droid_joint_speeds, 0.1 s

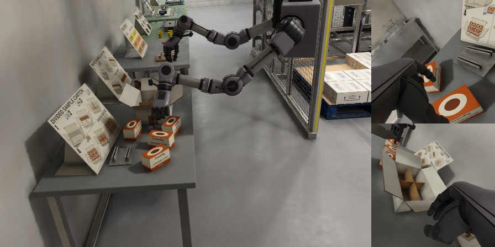R joints 63 -8 56 31 -91 -46, 708 -75 237, 4 11 -99, 48 87 12, 18, tips 15 30 124, 22 63 126, 5 63 125, -11 40 66, -27 38 59. L joints 44 18 61 -23 -96 72, 589 536 139, 0 0 -100, -3 -100 0, 51, tips 15 -2 125, 25 -91 126, 5 -44 75, -11 -40 66, -27 -38 59. Torso joints 415. Base. Camera 77 1800 814, 26 -85 -46, -96 -26 -7

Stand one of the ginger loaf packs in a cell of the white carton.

[-0.02, 0.00, 0.03, 0.00, -0.02, 0.01, 0.81, 0.000, 0.000, 0.000, 0.000, 0.000, 0.000, 0.000, 0.000, 0.000, 0.000, 0.000, 0.000, 0.000, 0.000, 0.000, -0.13, -0.06, -0.22, -0.01, 0.29, 0.19, 0.47, 0.000, 0.000, 0.000, 0.000, 0.000, 0.000, 0.000, 0.000, 0.000, 0.000, 0.000, 0.000, 0.000, 0.000, 0.000, -0.001, 0.000, 0.000, 0.00]
